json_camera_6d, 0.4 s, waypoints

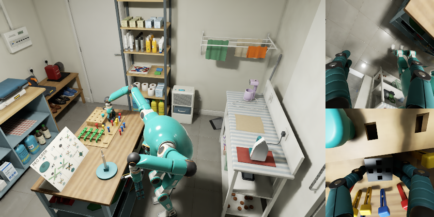R -541 106 2188, 2 81 58, 29 -57 77, 57, tips 0 -38 145, 12 35 147, -12 37 146. L -147 456 1211, 1 81 58, -35 -54 77, 126, tips 0 75 145, 12 -74 147, -12 -74 147. Base. Camera 2201, -2 -81 -58
{"right": {"position": [-0.541, 0.106, 2.188], "rotation": [-0.957, -0.151, 0.249, 0.290, -0.566, 0.772], "gripper": 0.057, "thumb": [0.000, -0.038, 0.145], "index": [0.012, 0.035, 0.147], "middle": [-0.012, 0.037, 0.146]}, "left": {"position": [-0.147, 0.456, 1.211], "rotation": [-0.937, 0.213, -0.276, -0.348, -0.540, 0.767], "gripper": 0.126, "thumb": [0.000, 0.075, 0.145], "index": [0.012, -0.074, 0.147], "middle": [-0.012, -0.074, 0.147]}, "base": [0.000, 0.000, 0.000]}

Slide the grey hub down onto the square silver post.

{"right": {"position": [-0.541, 0.088, 2.175], "rotation": [-0.957, -0.151, 0.249, 0.290, -0.566, 0.772], "gripper": 0.038, "thumb": [0.000, -0.016, 0.140], "index": [0.012, 0.019, 0.143], "middle": [-0.012, 0.021, 0.144]}, "left": {"position": [-0.147, 0.456, 1.211], "rotation": [-0.937, 0.213, -0.276, -0.348, -0.540, 0.766], "gripper": 0.126, "thumb": [0.000, 0.075, 0.145], "index": [0.012, -0.074, 0.147], "middle": [-0.012, -0.074, 0.147]}, "base": [0.000, 0.000, 0.000]}
